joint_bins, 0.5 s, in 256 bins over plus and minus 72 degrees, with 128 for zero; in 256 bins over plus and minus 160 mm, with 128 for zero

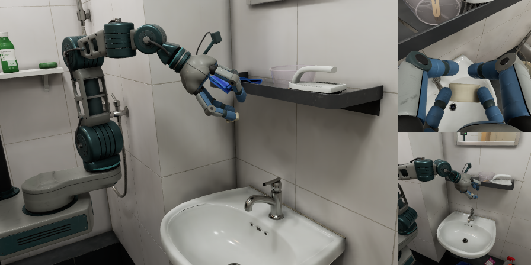R joints 5 72 -12 103 -42 38 133, 502 -356 418, 65 -42 -63, -76 -35 -55, 49, tips 0 -25 154, 20 0 152, 0 44 159, -44 0 159. Torso joints 587. Camera -2 -1077 593, 46 84 -27, 87 -49 -6

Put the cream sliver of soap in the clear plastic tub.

144 94 150 66 120 158 166 55 128 128 128 128 128 128 128 128 128 128 128 128 128
